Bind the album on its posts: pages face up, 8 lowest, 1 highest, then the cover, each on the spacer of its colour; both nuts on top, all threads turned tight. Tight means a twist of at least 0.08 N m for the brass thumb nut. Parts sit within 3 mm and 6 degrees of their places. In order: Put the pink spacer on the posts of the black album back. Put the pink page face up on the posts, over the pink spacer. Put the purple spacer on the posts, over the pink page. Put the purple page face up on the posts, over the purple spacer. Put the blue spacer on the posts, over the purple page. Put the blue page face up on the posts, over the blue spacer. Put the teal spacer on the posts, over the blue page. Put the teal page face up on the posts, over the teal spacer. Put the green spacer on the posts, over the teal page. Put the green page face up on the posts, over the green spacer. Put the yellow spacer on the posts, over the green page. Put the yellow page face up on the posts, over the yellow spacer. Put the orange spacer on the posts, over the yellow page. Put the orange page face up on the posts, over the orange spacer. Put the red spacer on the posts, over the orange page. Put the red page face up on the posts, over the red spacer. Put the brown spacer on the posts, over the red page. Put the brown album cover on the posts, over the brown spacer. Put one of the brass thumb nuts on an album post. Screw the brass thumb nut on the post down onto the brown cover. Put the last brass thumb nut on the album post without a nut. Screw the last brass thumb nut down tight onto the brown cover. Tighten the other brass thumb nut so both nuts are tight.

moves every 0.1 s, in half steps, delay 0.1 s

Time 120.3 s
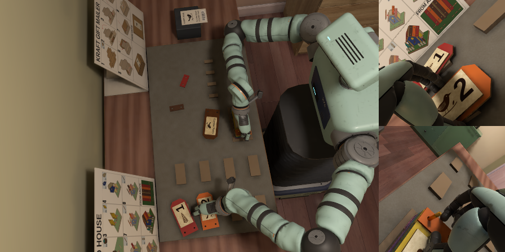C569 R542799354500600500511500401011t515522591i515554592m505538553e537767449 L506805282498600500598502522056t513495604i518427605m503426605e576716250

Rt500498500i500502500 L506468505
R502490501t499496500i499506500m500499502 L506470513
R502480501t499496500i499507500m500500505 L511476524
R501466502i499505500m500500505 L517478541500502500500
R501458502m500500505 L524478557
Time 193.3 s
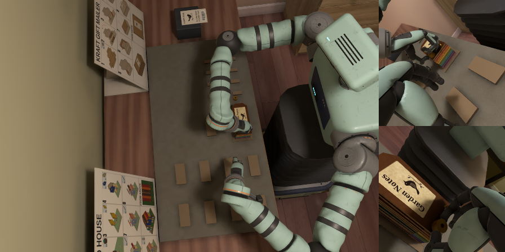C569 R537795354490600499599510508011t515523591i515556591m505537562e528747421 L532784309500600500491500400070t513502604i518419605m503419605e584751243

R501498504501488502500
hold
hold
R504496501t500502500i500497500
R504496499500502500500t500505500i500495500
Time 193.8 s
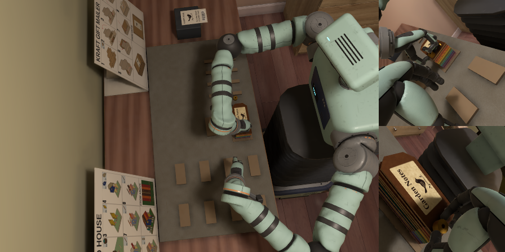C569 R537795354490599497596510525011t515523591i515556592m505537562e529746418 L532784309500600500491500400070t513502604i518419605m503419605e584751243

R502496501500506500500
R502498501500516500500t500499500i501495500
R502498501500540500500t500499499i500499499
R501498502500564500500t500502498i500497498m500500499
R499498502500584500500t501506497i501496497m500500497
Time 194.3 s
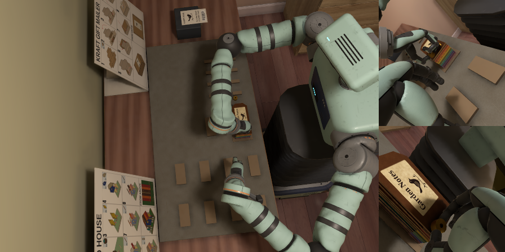C569 R537795353490599499599510509007t515524591i515551592m505537562e528746420 L532784309500600500491500400070t513502604i518419605m503419605e584751243

R499496502500596500500
R499498504498602501500t501506498i501494498m500500497
R501498504498604501500m500500497
R501496504500604500500
R499498504500604500500m500500497
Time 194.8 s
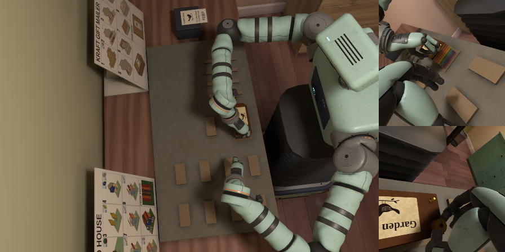C569 R537795354493599508569511428006t515525590i515551591m505537558e529748437 L532784309500600500491500400070t513502604i518419605m503419605e584751243

R499498504498602501500e507478536
R501498504498602501500
R501498504500604500500m500500498
R502498506500604500500e495482485
R503498503501604502500
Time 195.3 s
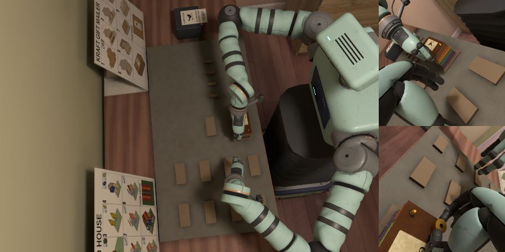C569 R537795354503599510478511403006t515525590i515551592m505537555e530741445 L532784309500600500491500400070t513502604i518419605m503419605e584751243

R503498503501604502500i501494497m500501499
R503498503501604502500
R503498503501602502500
R503496503501586502500
R503496503502566501500
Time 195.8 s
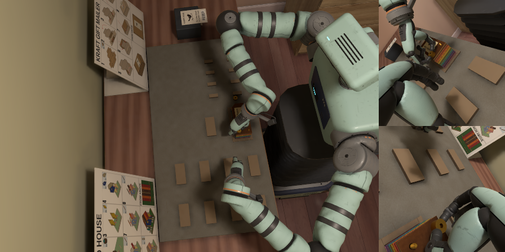C569 R537795355510599503407510464007t515525590i515551591m505538553e528731430 L532784309500600500491500400070t513502604i518419605m503419605e584751243

R501496502502538501500
hold
hold
hold
hold
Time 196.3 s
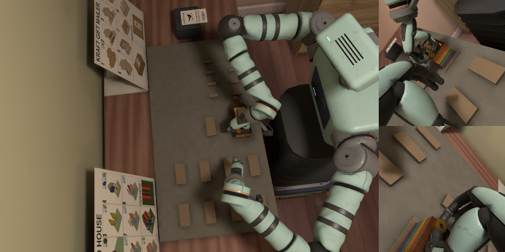C569 R537795355510599500401510495007t515525590i515551592m505538553e529725421 L532784309500600500491500400070t513502604i518419605m503419605e584751243

R502498501500490500500t500503499i500497499
R502498501500478500500t499500500i500499500
R501496502500452500500t500499500i500501500
R501498502499424498500t500498500i500502500
R501498502499404498500t500497500i500503499
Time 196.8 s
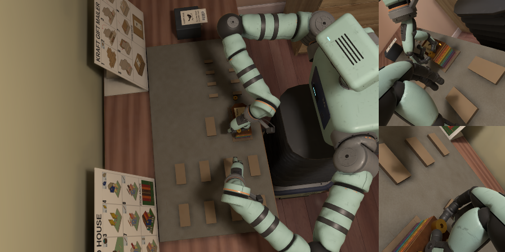C569 R537795354510599503404510475008t515525591i515552592m505538553e528729426 L532784309500600500491500400070t513502604i518419605m503419605e584751243

R501498502500392500500i500502500
R502498501498386501500
R502498499498384501500t500501500i500501500m500499504
R502496499499384498500m500499506e508528525
R502496499499384498500i500501500
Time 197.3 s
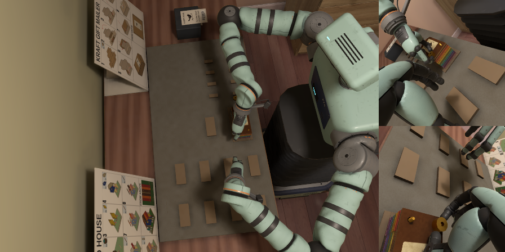C569 R537795355503599511470511405012t515522591i515555592m505537554e530741444 L532784309500600500491500400070t513502604i518419605m503419605e584751243

R502498499498386499500m500500503
R504498499498384499500m500500502
R504496501498384501500m500500503
R506496500500384500500
R506496500500384500500
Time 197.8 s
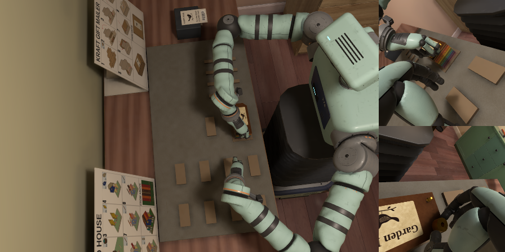C569 R537795354493599507570510429011t515523591i515556592m505537560e529747437 L532784309500600500491500400070t513502604i518419605m503419605e584751243

R505496503500388500500
R503498503500404500500
R503498503501426502500
R501498504501458502500
hold
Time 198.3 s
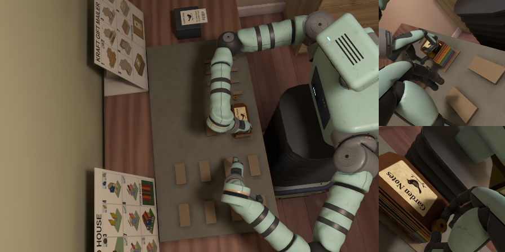C569 R537795354491600498598509515011t515523591i515556592m505537562e528746419 L532784309500600500491500400070t513502604i518419605m503419605e584751243

hold
hold
R504496501t500503500i500497500
R504496501501502502500t500505500i500495500
R502498501501508502500i500495500
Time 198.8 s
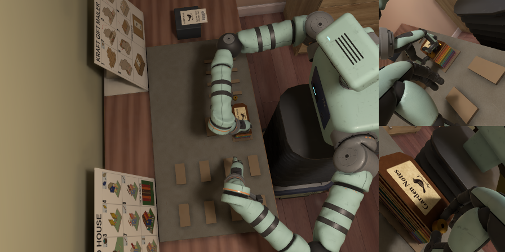C569 R537795354491600498597510521010t515524591i515555592m505537562e529745418 L532784309500600500491500400070t513502604i518419605m503419605e584751243

R503498503500518500500t500498500i501495500
R503498503500542500500t500499499i500499499
R501498502500568500500t500503498i500497498m500500499
R499498502500590500500t501507497i501496497m500500497
R499498502499604502500
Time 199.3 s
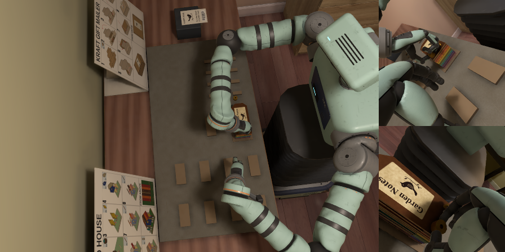C569 R537795354490599502599510489007t514524590i515551592m505537562e528747424 L532784309500600500491500400070t513502604i518419605m503419605e584751243

R499498502498610501500t501507498i501494498m500500497
R499496504498612501500t501506498m500500497
R501496504498612501500
R501498504498612501500i501493497m500500497e507476542
R501498504500612500500
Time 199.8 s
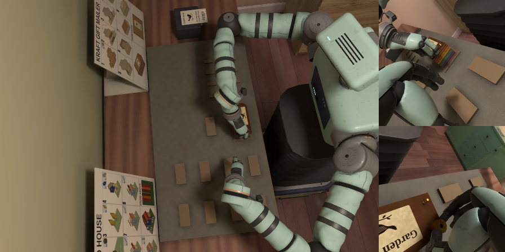C569 R537795354495599510542511410006t515525590i515551592m505537557e530745442 L532784309500600500491500400070t513502604i518419605m503419605e584751243

R502498506500612500500
R502498506498612501500i501494497m500500498
R501498504499612502500
R503498503501612502500
R503498503501608502500
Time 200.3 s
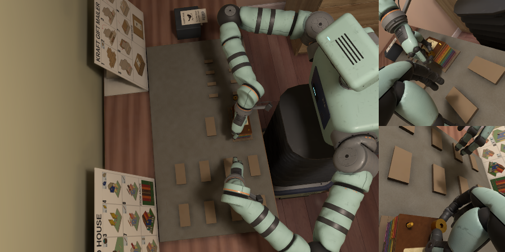C569 R537795354506599508441511420006t515526590i515551592m505537554e529737441 L532784309500600500491500400070t513502604i518419605m503419605e584751243

R503498503501594502500m500501499
R503496503501572502500
R502496501501540502500
hold
hold
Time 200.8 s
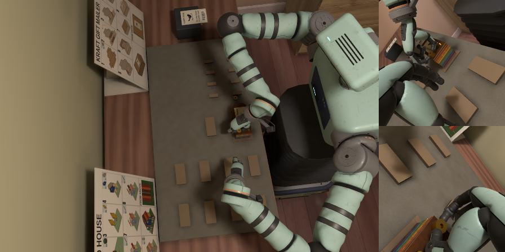C569 R537795354510600502402510481007t515526590i515552592m505538553e528727424 L532784309500600500491500400070t513502604i518419605m503419605e584751243

hold
Rt501504499i501495498
Rt500501499i500498499
R502496501500502500500t500499500i500501500
R502496501500500500500t500499500
R501492502500494500500t500498500i500502500
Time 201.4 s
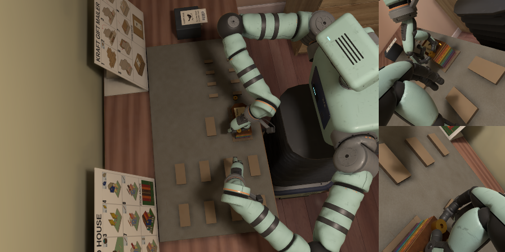C569 R537795354509600502402510482007t514525590i515552592m505538553e528726424 L532784309500600500491500400070t513502604i518419605m503419605e584751243

R501486504500484500500t500497501i500503500
R503478503500462500500t499496500i499504500
R502476501500438500500t500498500i500504500m500499504
R502482501500418500500i500503500m500500505e500552575
R501490504500406500500m500500505e506558575
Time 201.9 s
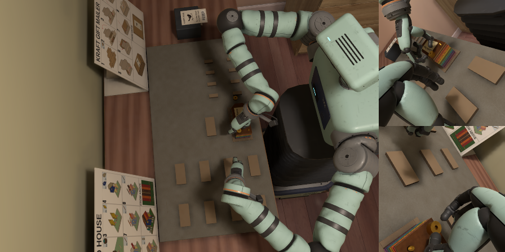C569 R537791354509600505411510455014t514521591i514556592m505537553e528729431 L532784309500600500491500400070t513502604i518419605m503419605e584751243

R503496510499400498500m500500505
R504498520498400499500m500499504
R502498541498400501500m500499504
R503498564498400501500
R502498587498400499500
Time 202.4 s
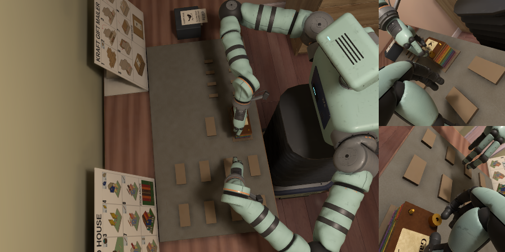C569 R537790359501599510483510402014t514521591i515558592m505536561e532739451 L532784309500600500491500400070t513502604i518419605m503419605e584751243

R503498606497400497500
R502502610499400496500e532522557
R503510606499402496500
R503526585499412496500
R503542564501426498500
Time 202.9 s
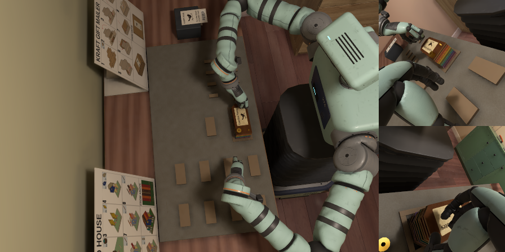C569 R537791386494600504569507428014t514521591i515558592m505536562e541744469 L532784309500600500491500400070t513502604i518419605m503419605e584751243

R504548539504452499500
R503546518504476499500
R502532508
R503516503
R502504501500500500500
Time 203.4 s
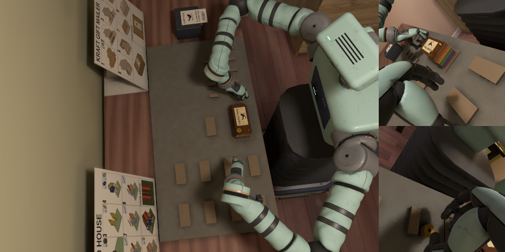C569 R537803395494600503591506459014t514521591i515558592m505536562e541751469 L532784309500600500491500400070t513502604i518419605m503419605e584751243

hold
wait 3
R502498499
hold
hold
hold
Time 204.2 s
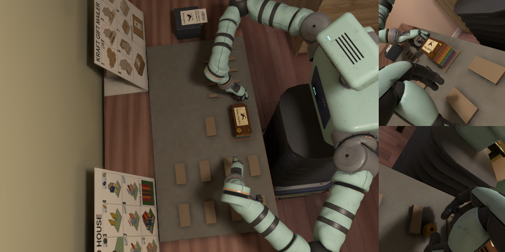C569 R537804395494600503591506459014t514521591i515558592m505536562e541751468 L532784309500600500491500400070t513502604i518419605m503419605e584751243

R502502501
R502508501
R502514501
R502516501
R501512502
R501510502
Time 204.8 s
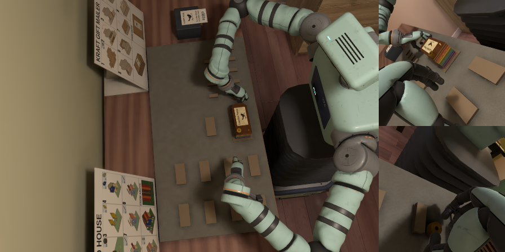C569 R537807395495600503591506459014t514521591i515558592m505536562e542753468 L532784309500600500491500400070t513502604i518419605m503419605e584751243

R502506499
R502502499
R502500501
hold
hold
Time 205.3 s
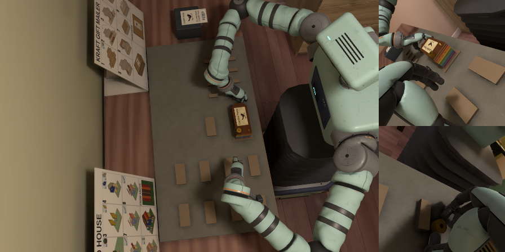C569 R537809395494600503591506459014t514521591i515558592m505536562e542755468 L532784309500600500491500400070t513502604i518419605m503419605e584751243

Rt500503500i500497500
Rt500505500i500495500
Ri500495500
Ri500495500
Ri501494500
Rt500498499i500498499
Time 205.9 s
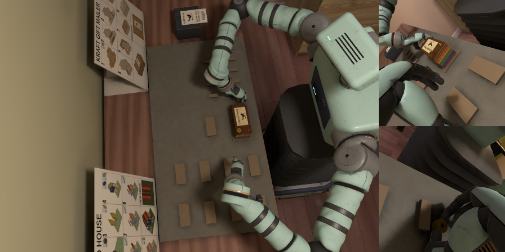C569 R537809395494600503591506459007t514525591i515553592m505536562e542755468 L532784309500600500491500400070t513502604i518419605m503419605e584751243

Rt500501498i500497498m500500499
Rt501505497i501496497m500500497
hold
Rt501506499i501494498m500500497
Rm500500497
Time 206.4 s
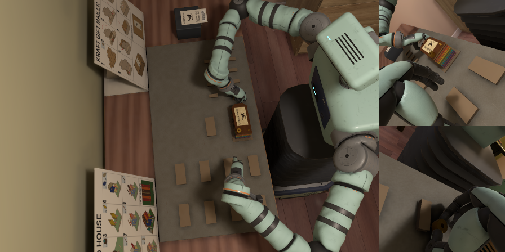C569 R537809395494600503591506459006t514525589i515551591m506536560e542755468 L532784309500600500491500400070t513502604i518419605m503419605e584751243

hold
Rt501506498i501494497m500500497
hold
hold
R502490501m500500498
